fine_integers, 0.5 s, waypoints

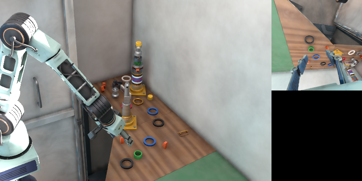R 430 -154 142, 44 18 -88, -38 93 1, 75. Base. Camera -78 -1026 1092, 45 69 -57, 85 -52 4
43004,-15366,14243,-5084,26066,1373,7550,0,0,0

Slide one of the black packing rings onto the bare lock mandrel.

43384,-18209,7740,-8568,24062,2752,7548,7,-2,0
